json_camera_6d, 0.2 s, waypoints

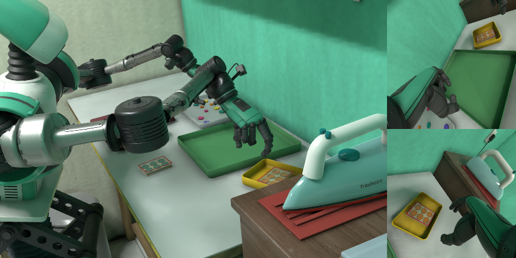R 150 46 1246, 11 91 40, 74 20 -65, 68, tips 15 5 124, 24 88 125, 7 88 125, -9 40 66, -21 39 60. L 52 -74 1549, 10 90 42, -97 -1 26, 13, tips 17 -28 107, 17 -67 108, 6 -43 74, -10 -40 66, -21 -39 60. Base. Camera 1505, -11 -90 -41
{"right": {"position": [0.150, 0.046, 1.246], "rotation": [0.668, -0.366, 0.647, 0.736, 0.202, -0.646], "gripper": 0.068, "thumb": [0.015, 0.005, 0.124], "index": [0.024, 0.088, 0.125], "middle": [0.007, 0.088, 0.125], "ring": [-0.009, 0.040, 0.066], "little": [-0.021, 0.039, 0.060]}, "left": {"position": [0.052, -0.074, 1.549], "rotation": [-0.238, 0.432, -0.870, -0.966, -0.009, 0.260], "gripper": 0.013, "thumb": [0.017, -0.028, 0.107], "index": [0.017, -0.067, 0.108], "middle": [0.006, -0.043, 0.074], "ring": [-0.010, -0.040, 0.066], "little": [-0.021, -0.039, 0.060]}, "base": [0.000, 0.000, 0.000]}

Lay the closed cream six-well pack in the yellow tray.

{"done": true}
